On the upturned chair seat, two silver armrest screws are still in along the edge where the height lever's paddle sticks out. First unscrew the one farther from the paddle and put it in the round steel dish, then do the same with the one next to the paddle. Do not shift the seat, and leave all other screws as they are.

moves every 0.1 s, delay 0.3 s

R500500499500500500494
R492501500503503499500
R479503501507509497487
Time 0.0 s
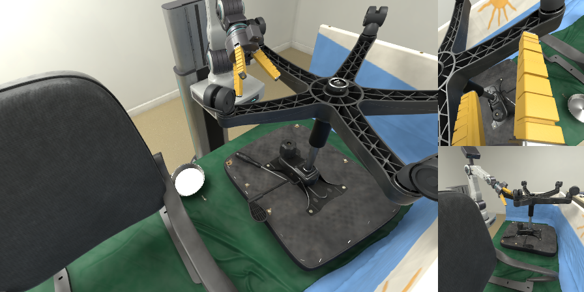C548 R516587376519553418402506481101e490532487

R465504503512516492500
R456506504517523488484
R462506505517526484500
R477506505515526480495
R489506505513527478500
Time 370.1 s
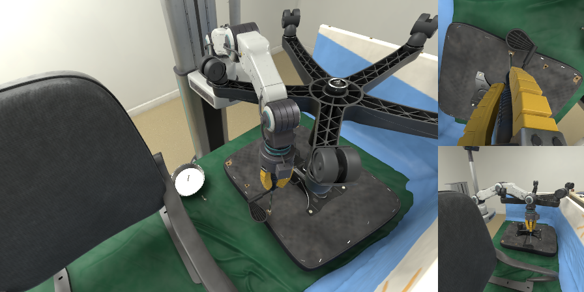C548 R528644335502600493404504529016e511568402

R499503499499444504500
R499503499499444504500
R499503499499443504500
R499503500498443503500
R499503500498444503500
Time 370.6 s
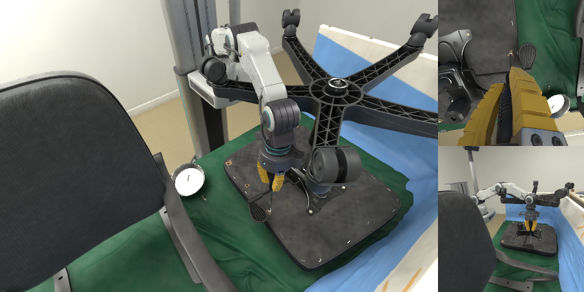C548 R528644335502600494427497432016e511568402

R499503499498444504500
R499503499499444504500
R499503499498443504500
R499503499498443504500
R500503499498444504500
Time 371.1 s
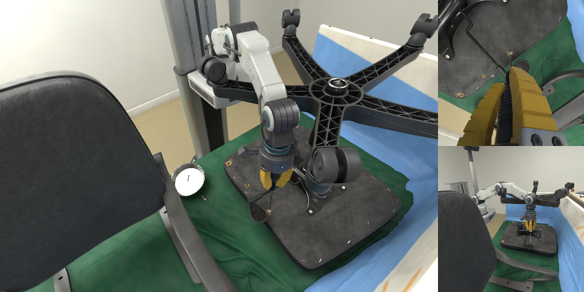C548 R528644335502600493522493403016e511568402

R500503499498444504500
R500503499498447503500
R500503499499467502500
R500503499499488501500
R500503499499497500500
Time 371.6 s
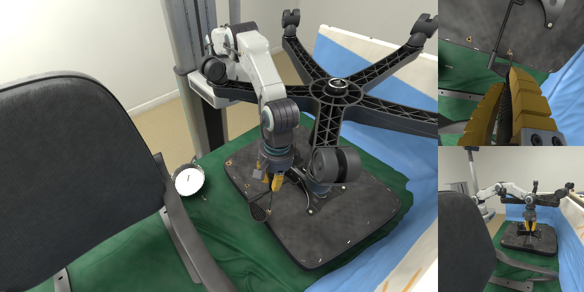C548 R528644335502600493595496470016e511567402

hold
hold
R500498499500505500500
R500494500500514499500
R500494500500530498500
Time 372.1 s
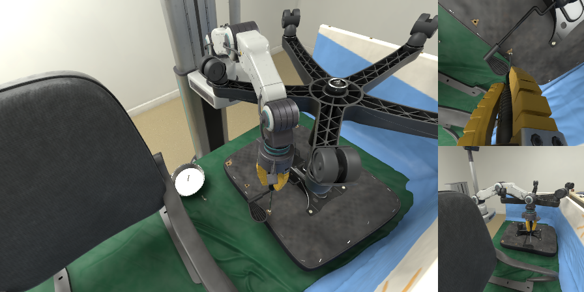C548 R528644335502600493600498499016e511567402

R500496501501545497500
R500499500501553496500
R500500500501554496500
R499499500501554496500
R499499500501554496500
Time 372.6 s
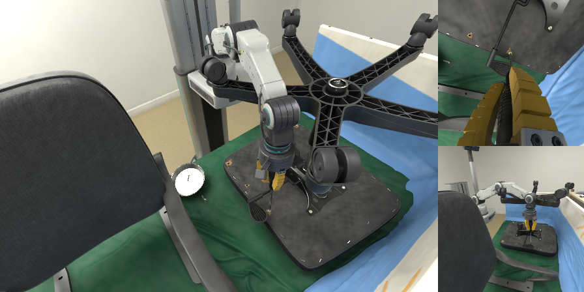C548 R528642335502600493591496458016e511567402

R499499500501554496500
R500500501502554496500
R500499501502554496500
R500499500501554496500
R500499500501555496500
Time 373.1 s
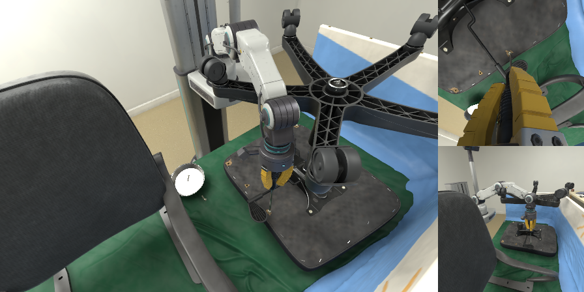C548 R528642335502600493511493401016e511567402

R500500501502555496500
R500500501502554496500
R499500500501554496500
R499499500501554496500
R500499501501554496500
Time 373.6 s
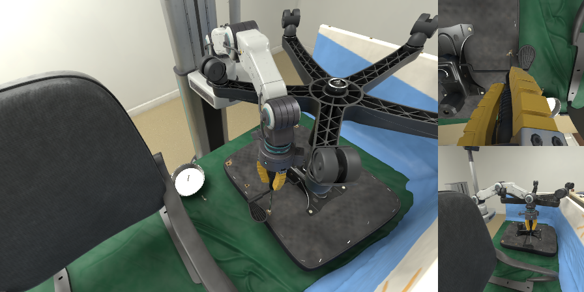C548 R528642335502600493421497439016e511567402

R500500501501554496500
R500500500501554496500
R499499500501555496500
R499499500501555496500
R500499500501554496500
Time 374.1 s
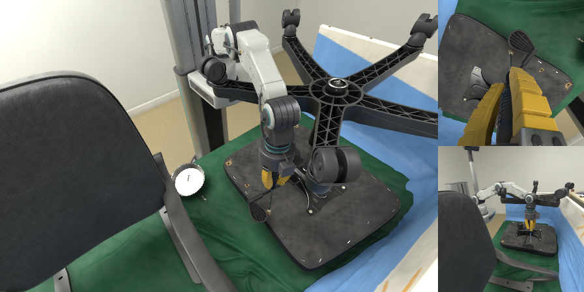C548 R528643335502600493406504535016e511567402

R500499500501554496500
R500500501501554496500
R499500501501551497500
R500499500501532498500
R500499500500511499500
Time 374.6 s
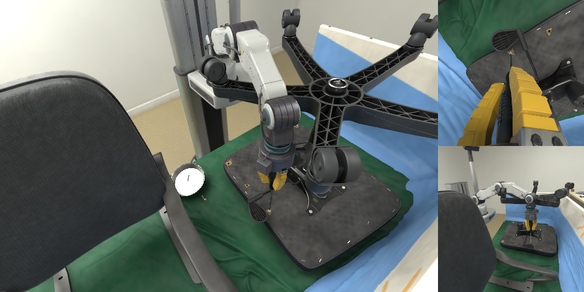C548 R528642335502600493481507598016e511567402

hold
R499499500500500500500
R499499500
hold
R500500501
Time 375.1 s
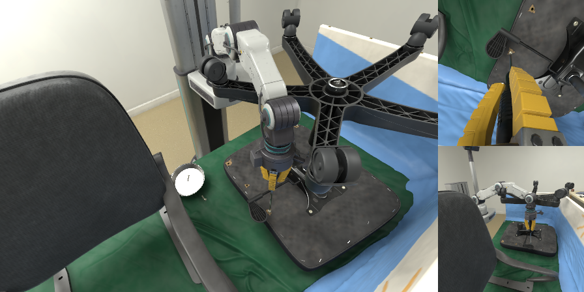C548 R528643335502600493530506595016e511567402

R500501501
R500503500
R500505500
R500506500500496500500
R500504500499477501500
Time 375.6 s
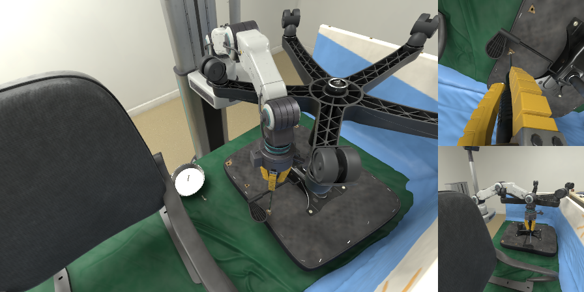C548 R528643335502600493530506595016e511567402

R500503500499457503500
R500503500499447504500
R500503500499444504500
R500503500499443504500
R500503500499443504500
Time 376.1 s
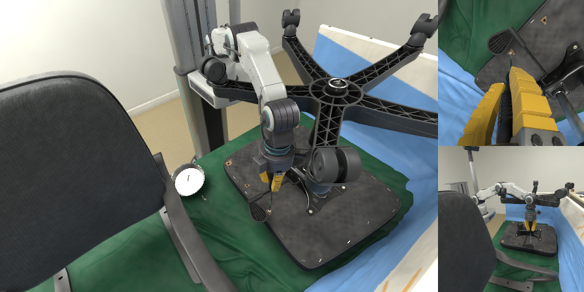C548 R528644335502600493488507599016e511568402

R499503500499443504500
R499503500499443504500
R499503500499444504500
R499503500499444504500
R499503500499443504500
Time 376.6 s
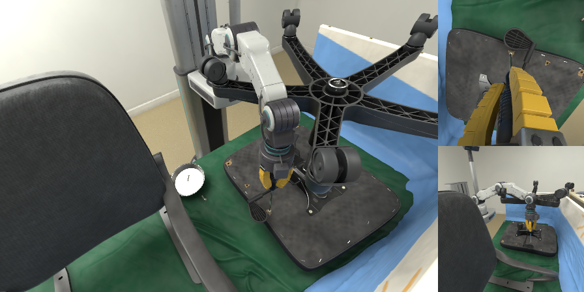C548 R528644335502600493408504539016e511568402

R499503500499443504500
R499503500499443504500
R499503499499444504500
R499503499499444504500
R499503500499443504500
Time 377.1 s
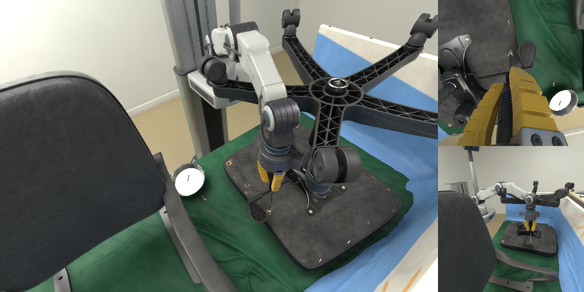C548 R528644335502600493420497440016e511568402

R499503500498443504500
R500503500498443504500
R500503499499443504500
R500503499499444504500
R500504500498444504500
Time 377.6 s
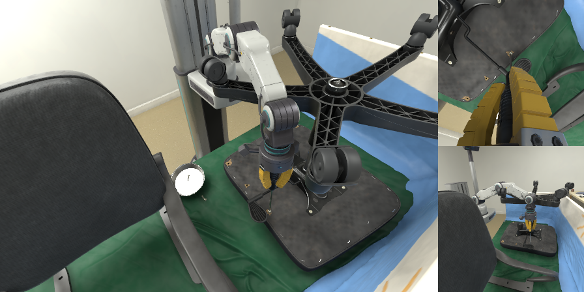C548 R528644335502600493511493401016e511567402

R500504500498443504500
R500504499498443504500
R500504499499447504500
R500504499499467502500
R500504500499487501500
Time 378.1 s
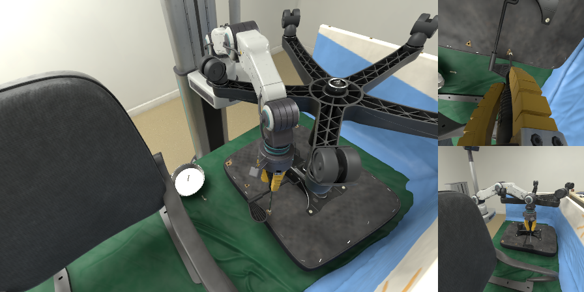C548 R528644335502600493587495451016e511567402

hold
R500504499500499500500
hold
hold
R500499500500505499500
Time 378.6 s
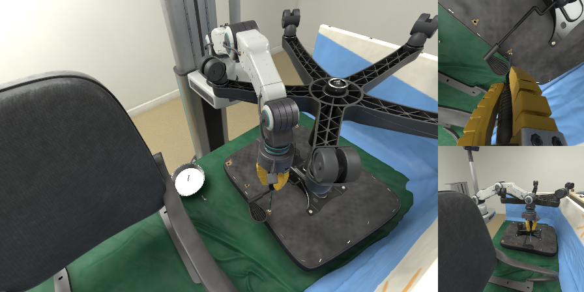C548 R528644335502600493600498499016e511567402

R500495500500513499500
R500494500500530498500
R500496500500546497500
R500499501501553496500
R500499501501554496500
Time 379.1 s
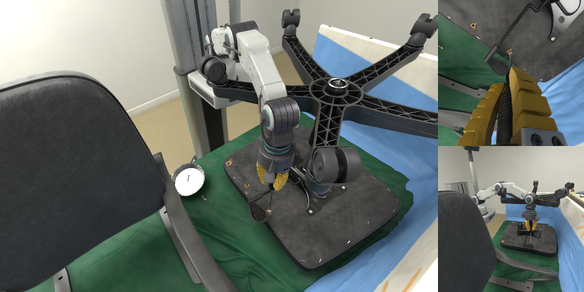C548 R528643335502600493599497484016e511567402

R500499500501554496500
R499499500502554496500
R499500501502554496500
R500500500501554496500
R500499500501554496500
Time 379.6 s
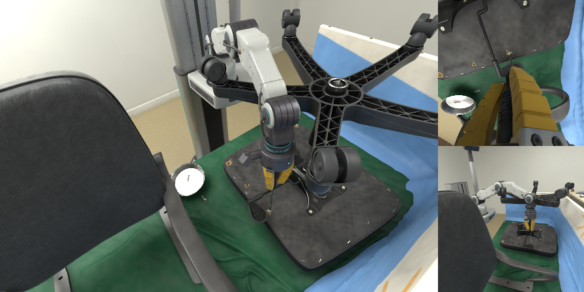C548 R528642335502600493541493409016e511566403

R500499500501554496500
R499500501502554496500
R499500501502554496500
R500499500501555496500
R500499500501555496500
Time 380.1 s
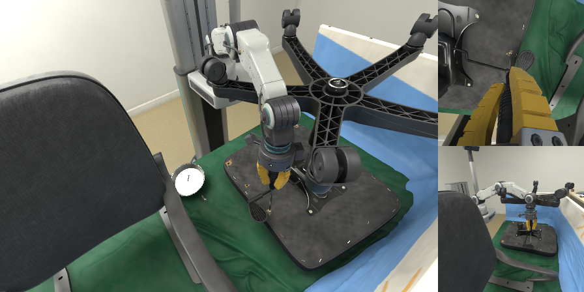C548 R528642335502600493443495418016e511567402

R500499500501554496500
R500500501501554497500
R500500501501554496500
R499500500501554496500
R499499500501554496500
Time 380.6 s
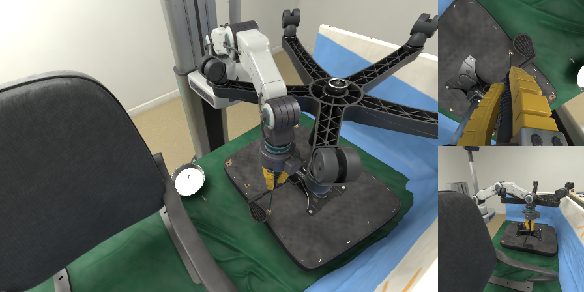C548 R528642335502600493400502505016e511567402

R500499500501555496500
R500499500501555496500
R500499500501554496500
R499500501501554496500
R499500501501550497500
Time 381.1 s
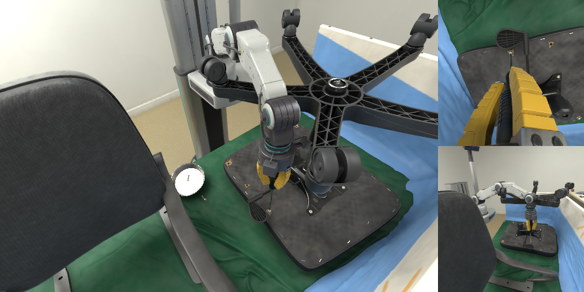C548 R528642335502600493453507588016e511567402

R500499500501532498500
R500499500
hold
hold
R499500500
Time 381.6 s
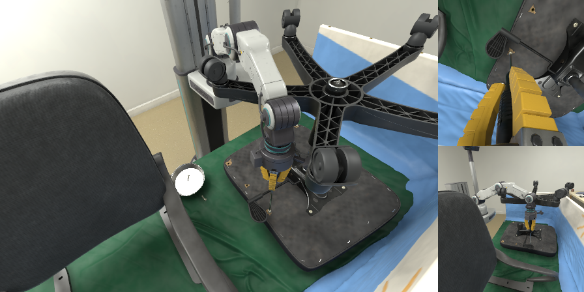C548 R528642335502600493530506595016e511567402

R499502500
R499504500500501500500
R500506500500497500500
R500505500499477501500
R500505500499456503500
R500502500499446504500
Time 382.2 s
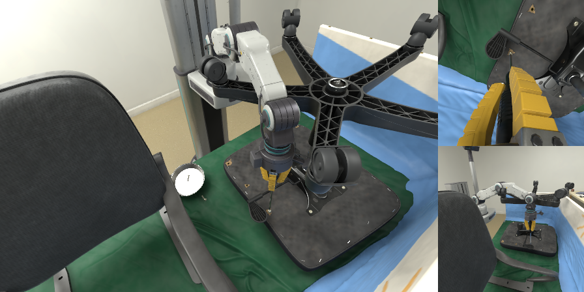C548 R528643335502600494530506595016e511567402

R500502500499444504500
R500503500499444504500
R499503500499444504500
R499503500499444504500
R499503500499444504500
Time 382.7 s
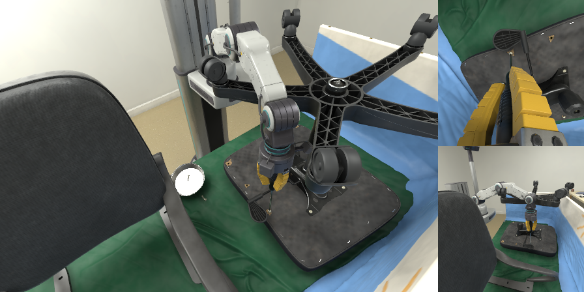C548 R528644335502600493448507585016e511568402

R499503500499444504500
R499503499499443504500
R499503499499443504500
R499503499499444504500
R499503500499444504500
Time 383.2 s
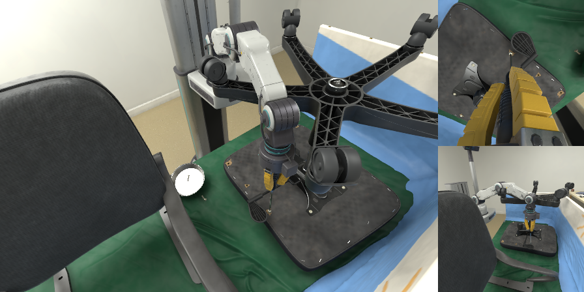C548 R528644335502600493400502498016e511567402

R499503500499444504500
R499503499499444504500
R499503499499444504500
R499503499498443504500
R499503500498443503500
